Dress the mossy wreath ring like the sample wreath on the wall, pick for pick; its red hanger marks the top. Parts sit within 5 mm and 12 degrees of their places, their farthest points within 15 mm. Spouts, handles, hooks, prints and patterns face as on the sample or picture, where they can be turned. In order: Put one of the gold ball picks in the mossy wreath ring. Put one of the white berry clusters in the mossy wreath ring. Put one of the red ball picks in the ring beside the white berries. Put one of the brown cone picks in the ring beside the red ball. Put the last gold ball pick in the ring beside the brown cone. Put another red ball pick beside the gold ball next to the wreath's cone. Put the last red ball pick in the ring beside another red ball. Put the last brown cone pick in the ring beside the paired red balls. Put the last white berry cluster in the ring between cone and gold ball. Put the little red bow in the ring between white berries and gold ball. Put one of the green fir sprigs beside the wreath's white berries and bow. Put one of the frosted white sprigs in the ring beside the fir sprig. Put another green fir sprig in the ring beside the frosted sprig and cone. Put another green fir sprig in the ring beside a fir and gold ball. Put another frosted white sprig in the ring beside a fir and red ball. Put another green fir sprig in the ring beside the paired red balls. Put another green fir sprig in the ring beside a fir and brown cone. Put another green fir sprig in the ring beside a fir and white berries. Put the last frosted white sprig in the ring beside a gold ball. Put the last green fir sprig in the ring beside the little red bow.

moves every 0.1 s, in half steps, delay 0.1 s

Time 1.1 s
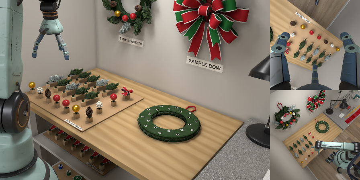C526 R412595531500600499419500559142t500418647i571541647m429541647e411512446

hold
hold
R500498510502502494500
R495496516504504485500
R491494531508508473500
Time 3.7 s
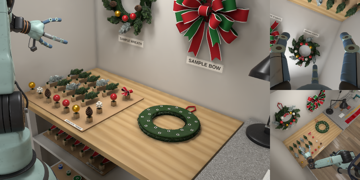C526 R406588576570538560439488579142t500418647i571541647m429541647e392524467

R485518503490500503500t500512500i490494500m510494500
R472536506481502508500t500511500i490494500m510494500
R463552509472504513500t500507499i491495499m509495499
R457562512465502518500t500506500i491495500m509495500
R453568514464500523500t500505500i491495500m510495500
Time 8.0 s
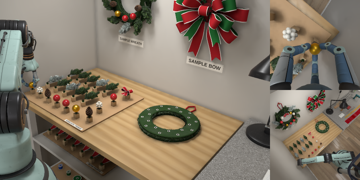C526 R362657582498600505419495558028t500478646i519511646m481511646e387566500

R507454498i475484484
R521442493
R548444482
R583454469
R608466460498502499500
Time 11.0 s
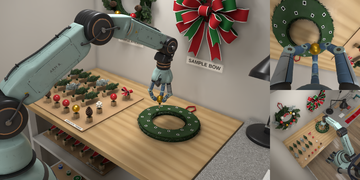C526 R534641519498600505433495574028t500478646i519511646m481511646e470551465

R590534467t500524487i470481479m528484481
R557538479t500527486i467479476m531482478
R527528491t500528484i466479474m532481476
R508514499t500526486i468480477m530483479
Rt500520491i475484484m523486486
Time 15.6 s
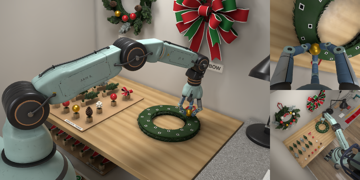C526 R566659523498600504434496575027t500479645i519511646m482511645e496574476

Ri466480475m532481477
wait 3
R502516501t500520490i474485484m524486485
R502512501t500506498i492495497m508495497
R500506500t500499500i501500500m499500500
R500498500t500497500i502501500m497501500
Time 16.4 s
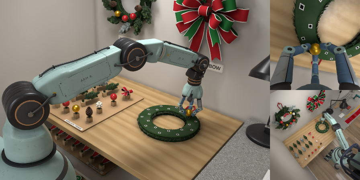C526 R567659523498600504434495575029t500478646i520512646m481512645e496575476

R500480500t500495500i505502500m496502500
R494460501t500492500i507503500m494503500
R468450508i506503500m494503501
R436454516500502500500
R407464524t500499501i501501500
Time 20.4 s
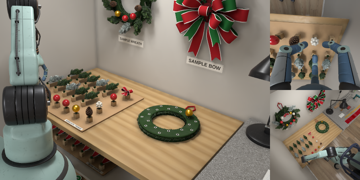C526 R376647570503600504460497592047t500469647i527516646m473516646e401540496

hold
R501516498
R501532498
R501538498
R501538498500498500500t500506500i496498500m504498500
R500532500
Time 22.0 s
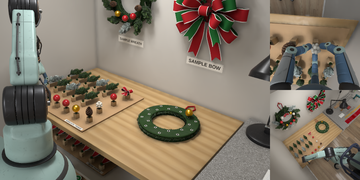C526 R377658570503600504459497591026t500482647i519511646m481511646e400544500

R510446497
R527436495500502500500
R561440490500504500500
R595450483499506502500
R615466481499510502500
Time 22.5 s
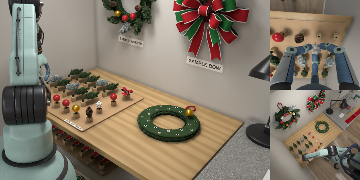C526 R384644568503600505460497592025t500482646i519511646m481510646e405536494

R623478480498510499500
R625490481498510499500t500522488i473484482m529485481
R626496480498512499500t500524486i470482479m532483478
R623498480500512497500t500527483i467481475m534481474
R623498480500512497500
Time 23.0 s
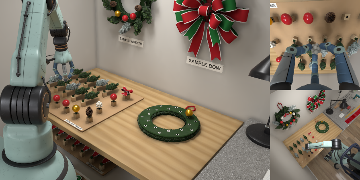C526 R417638563503600504470497595025t500483646i519511646m481510646e421528487

R626500480498512499500m534482475
R625500481500512500500t500526484
R623500480501514498500
R623500480500514497500
R626500480498512499500
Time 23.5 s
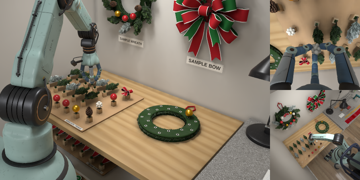C526 R451638557503600504481497598024t500483645i519512646m481510646e435527483

R626500480498512499500
R623500480500514497500
R623500480500514497500
R626500480501512498500
R626500480500512500500
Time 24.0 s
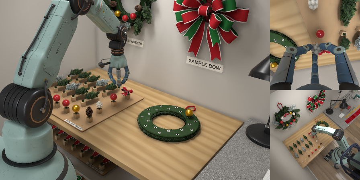C526 R486638552504600503494498600024t500483645i519512646m481510646e449531483

R626500480498512499500
R625502481500512497500
R623506480501512498500
R624512478501510498500m535483475
R620520480500508497500
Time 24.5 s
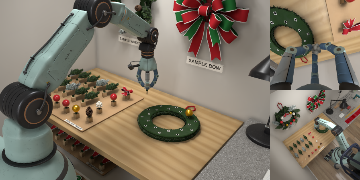C526 R521638546504600502505497600024t500483645i519512646m481510646e467541483

R613530482500508497500
R580542489501506498500
R546548493501504498500
R521534496
R506516499
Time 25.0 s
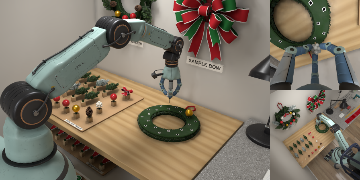C526 R546648542504600502511497599024t500483645i519512646m482511646e482559484

hold
hold
Rt500525485i466480474
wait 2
R497502500
R494504501499500502500
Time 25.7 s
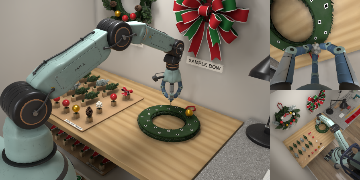C526 R547650542505600502511497599024t500483645i519511646m482510646e482560485

R493508499498500503500
R493510499498500503500
R493512499
R496516499
R502516501
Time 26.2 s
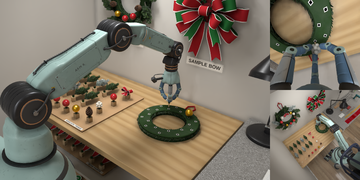C526 R545652542503600501511499599024t500483645i519511646m482510646e482561485

R506518502
R503520502
R500522500
R498526499
R500532500i466481474m535484475
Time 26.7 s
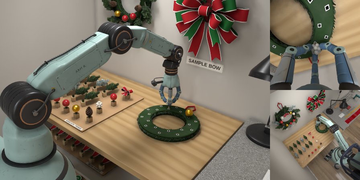C526 R545656542503600501511499599024t500483645i519511646m482511646e483563486

R500530503
R500528503
hold
R500518503t500527484i467481476m533481476
hold
hold
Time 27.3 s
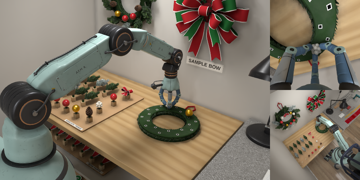C526 R545660542503600501511498599024t500483645i519511645m482511645e484565487

R500516503499500502500t500514493i482489490m519490490
R500512503t500500499i499500500m501500500
R500506503t500498500i502501500m499501500
R500498503t500496500i503502500m497502500
R499478502t500489500i508505500m492505500
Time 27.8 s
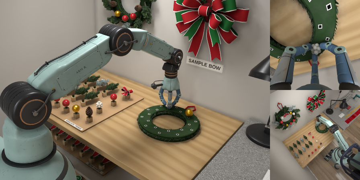C526 R545660542503600501511499599028t500481646i520512646m480511646e484565487

R493456502500498500500t500487500i509505500m491506500
R468446505500494500500t500491501i505503501m494504501
R439448510500490500500m498502501
R411460516500482500500
R390474520500476500500i499499500
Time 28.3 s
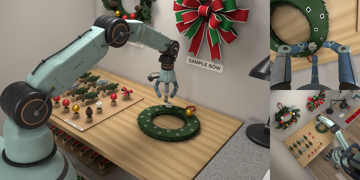C526 R538649543503600501507499600049t500468646i528516646m472516646e478555485

R379484521500472500500
R376492522500470500500
R379498521500470500500
R379500521502470501500
R380502520502472501500
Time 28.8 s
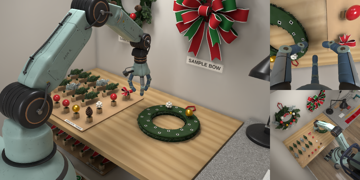C526 R506645549504600502481498598048t500468647i528516647m472516647e460539485

R387504520500476500500
R407506518500482500500
R429506513502486501500
R459504506
R486504502
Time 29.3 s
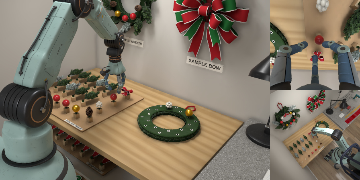C526 R478646554504600504461498592048t500468647i528516647m472516647e447533486

R497504500
hold
hold
R500500500500498500500
hold
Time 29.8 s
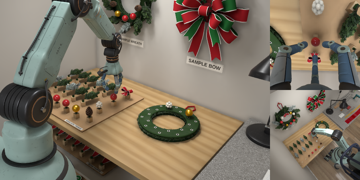C526 R476647554503600504460497592048t500468647i528516647m472516647e447533486

hold
R499514502
R497530500
R497536500
R499534502t500505500i496498500m505497500
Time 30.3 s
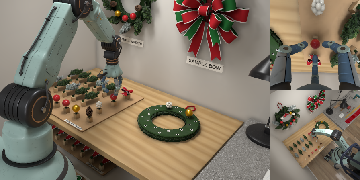C526 R476651554503600504459497591048t500468647i528516647m472516647e447534487

R500530500500502500500
R500522500t500505500i496498500
R500512500500500500500t500505500i496498500m505497500
R500506500t500505500i496498500m505497500
Rt500505500i496498500
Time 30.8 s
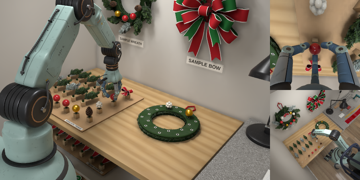C526 R475657554503600504460497592035t500475647i523513647m478513647e448537490

Rt500500499i498499500m500499500
Rt500511495i487492494m514491493
Rt500522489i474485484m527484483
R500498500t500524489i472484483m529483481
R500482500t500521490i476486485m526485484
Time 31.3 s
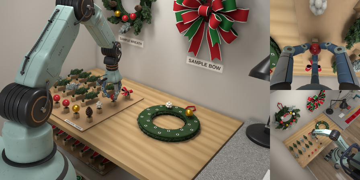C526 R475657554503600504460497592029t500478646i520512646m481511646e448537490

R501466498i476486486
R508458496t500519491
R522458495
R553466488500498500500
R582478480500496500500
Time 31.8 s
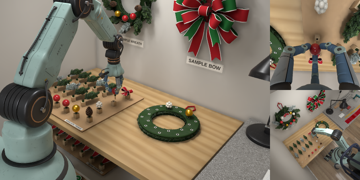C526 R479648553503600505460497591028t500478646i520512646m481511646e448534487

R602490474500494500500
R614498472500492500500
R616500472498492499500t500521490i475485485m527484483
R618500471498494499500t500519491i477486486m525485485
R612504471498494499500t500522489i473484483m528483482
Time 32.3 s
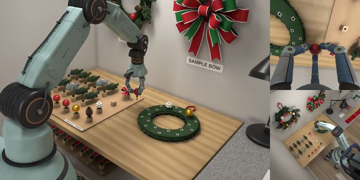C526 R509646546502600504454497589028t500478646i520512646m481511646e460537483

R602508474501494498500t500519491i476486486m525485485
R576514481501496498500t500522489i473484483m528483482
R548520487t500521489i474485484m527484482
R524518496t500519491i477486486m525485485
R506510499
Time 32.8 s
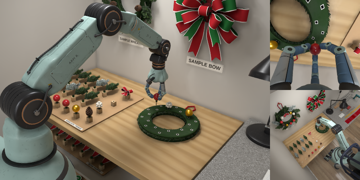C526 R530649541502600505451497587028t500478646i520512646m481511646e473546482

R500504500
hold
hold
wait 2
R500502497
R499502494
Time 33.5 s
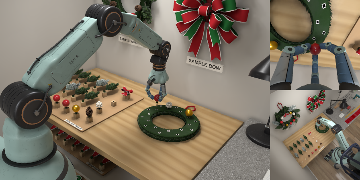C526 R530650541503600505451497587028t500478646i520511646m481511646e474547483

R499504492
R499506492
R501508493498500499500
R501510496
R502512501
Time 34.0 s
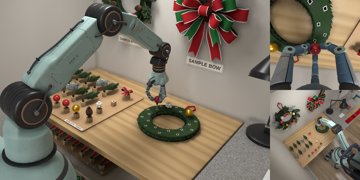C526 R530652539503600504451498587028t500478646i520511646m481511646e474547482

R503516505
R502520504
R500522500
R498526499t500521490i475485485m526484483
R500530500t500523488i472483482m529482480
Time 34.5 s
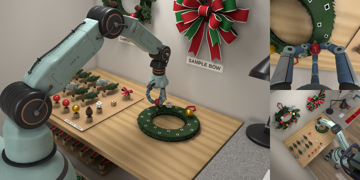C526 R530656539503600504451498587028t500478646i520511646m481511646e475549483

R500528500t500526485i469482478m532480476
R500526500t500527485i468481477m533480475
R500518500
Rt500527485i468481477
hold
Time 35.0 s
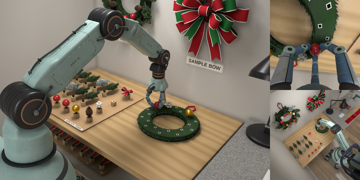C526 R530659539503600504451498587027t500479645i519511645m482511645e476551484

hold
R500514500t500514494i482490491m518489490
R500512500t500499500i499500500m501500500
R500506500t500498500i502501500m498501500
R499498502t500496500i503502500m497502500
R499478502t500493500i506503500m494503500
R493458502t500492501i507504501m493504501
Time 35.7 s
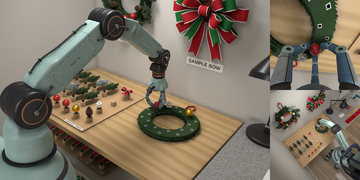C526 R530659539503600504451498587035t500475646i522513645m478513646e476551484

R466450504500498500500i505502501m495503501
R435454508500496500500t500497501i502501501
R406462512500494500500m499500500
R386476515499490502500
R377486517499490502500
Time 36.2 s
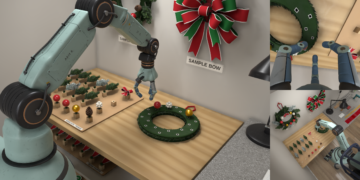C526 R514647541503600504448498585047t500468647i527516646m473516647e466540482

R377492517500490503500
R378496516500488503500
R375498516499488502500
R377500517500488500500
R377502517502488501500
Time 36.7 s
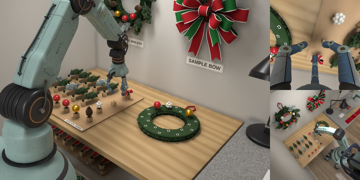C526 R480645546503600504439498579047t500468647i527516646m473516647e449530481

R375500516500488503500
R375500516500488503500
R378500516499488502500
R380500517499486502500
R377500517500486503500
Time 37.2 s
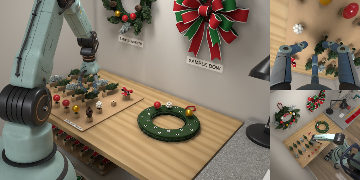C526 R445645550502600504430498571047t500468647i527516646m473516647e434526482

R374500518502488501500
R377502517502490501500
R380502517500490503500
R380502517500490503500
R382504517500490503500
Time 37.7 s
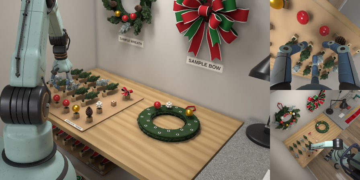C526 R411645555501600505423498563047t500468647i527516646m473516647e420526485

R400504513499492502500
R427506509
R461504505502498501500
R486502502
R497502500
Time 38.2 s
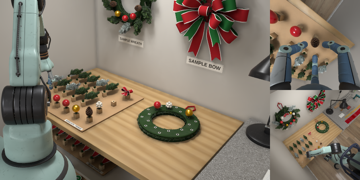C526 R391647557501600505420498559047t500468647i527516646m473516647e410530488

hold
hold
hold
hold
R502514501
R503530502
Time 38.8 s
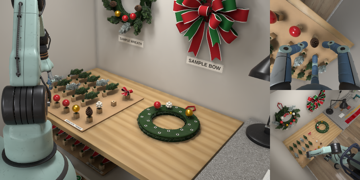C526 R391647558501600506420497559047t500468647i527516646m473516647e409530488

R502536504
R502536501t500506500i496498500m504498500
R500530500
R500522500i496498500m504498500
R500512500t500506500i496498500m504498500
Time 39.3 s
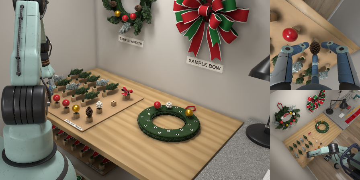C526 R391656558501600505420497559040t500473647i524514646m476514647e409534492

R500506500t500505500i496498500m504498500
R500502500t500505500i496498500m504498500
Rt500506500i496497500m504497500
Rt500502499i499499499m501499499
Rt500512495i485491493m515491493
R500498500t500522487i473484482m527484482
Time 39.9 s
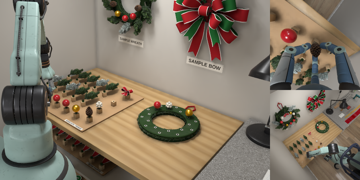C526 R391657558501600505420497559031t500478648i521512647m479512647e409535493

R500482500t500529482i465480474m535480474
R503464500m534481475
R512450497500498500500t500527484i467480476
R529446492t500526485
R565456485500498500500
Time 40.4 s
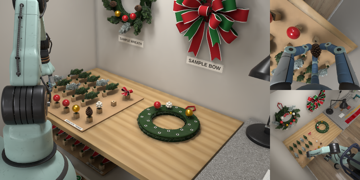C526 R392650558501600505419497559026t500481645i519512646m481511646e410531490

R599468478500496500500
R617482475498496499500
R624492473498496499500
R625498471498494499500
R625500471498494499500
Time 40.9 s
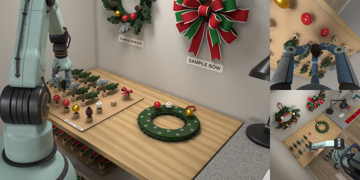C526 R418642552500600505417497556026t500481645i519512646m481511646e422524481

R625500474501494498500
R624502473500494497500
R625500471498494499500
R625500471498494499500
R624500473500494497500i467479475m534483476
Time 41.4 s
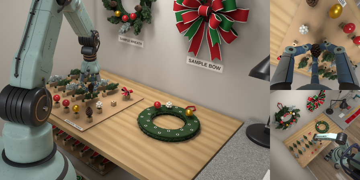C526 R453642544499600505414497551026t500481645i519512646m481511645e436523477

R625500474500494497500
R625500474500494497500
R624500473500494497500
R625500471498494499500
R625502471498494499500
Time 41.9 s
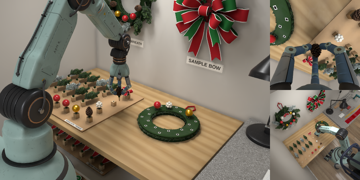C526 R487642537499600505411497546026t500481645i519512646m482511645e451526475

R622506471500494497500
R614512475
R583524482501498498500
R551536490500498500500
R521528496
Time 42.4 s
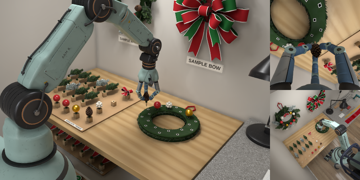C526 R516644530499600505409497542026t500481645i519512646m482511645e466535475

R506512499
R500504500
hold
hold
hold
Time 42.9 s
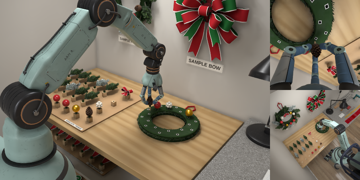C526 R521650529499600505409497541026t500481645i519512646m482511645e469537476

hold
R497504495
R496510492
R496514492
R497518495
R498518499
